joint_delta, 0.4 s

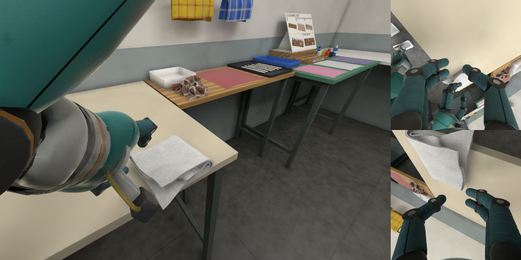R joints 99 24 -107 119 51 -97 19, 404 -70 878, 64 -31 -71, -9 88 -47, 37, tips 0 -27 145, 12 27 147, -12 26 147. L joints 116 57 -129 122 -118 19 80, 425 96 906, 27 -40 -88, 85 -33 41, 25, tips 0 22 146, 12 -21 147, -12 -20 147. Torso joints 486. Base. Head -34 34. Camera 181 -50 1060, 68 -47 -57, -57 -82 0

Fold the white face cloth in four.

R501613560548532583479503t500498500i500501500m500501500 L500500500500500500500501t500499500i500500500m500500500 B500500500
